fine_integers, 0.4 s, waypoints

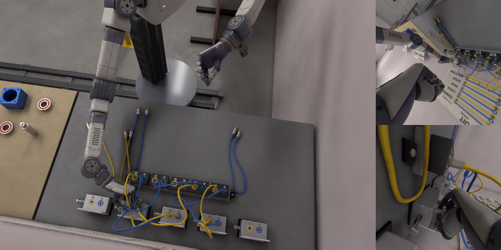R 590 -755 61, 72 -54 -44, 60 80 1, 0, tips 15 37 105, 18 59 108, 7 45 63, -10 43 56, -22 42 51. L 539 -248 332, 54 -84 4, 72 48 50, 0, tips 14 -46 122, 22 -51 126, 4 -49 125, -13 -51 122, -28 -53 109. Base. Camera 838 -680 1184, -26 28 -92, 75 67 -1
59018,-75472,6115,6565,19430,-3992,0,1470,3704,10471,1824,5867,10826,651,4479,6269,-996,4338,5564,-2178,4192,5065,53857,-24811,33194,10732,11131,-3785,0,1427,-4640,12223,2211,-5093,12580,374,-4871,12452,-1251,-5100,12190,-2758,-5308,10922,0,0,0

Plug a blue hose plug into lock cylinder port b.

59018,-75475,6017,6531,19429,-4035,654,1397,3196,10610,1820,6398,10790,651,4481,6261,-1006,4301,5565,-2101,4103,5138,53912,-24971,33180,10744,11138,-3778,53,1867,-6788,11145,1931,-3468,11856,489,-4356,12184,-1253,-5189,12189,-2750,-5305,10923,1,0,2
